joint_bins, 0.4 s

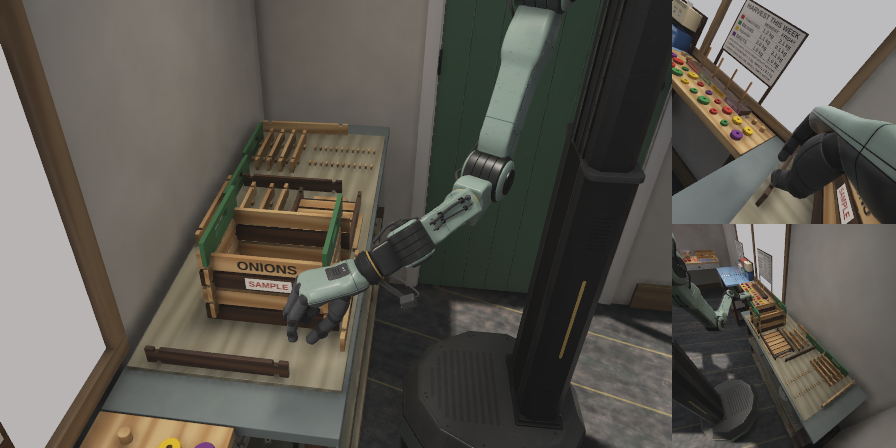R joints -61 18 83 -43 -56 53, 505 533 154, 37 16 -91, 87 30 40, 6, tips 19 38 149, 21 74 150, 8 53 90, -13 48 80. Torso joints 787. Base. Camera 346 1273 948, 10 -81 -58, -99 -12 -1

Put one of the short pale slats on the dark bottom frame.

155 134 139 153 151 145 13 128 128 128 128 128 128 128 128 128 128 128 128 128 128 128 128
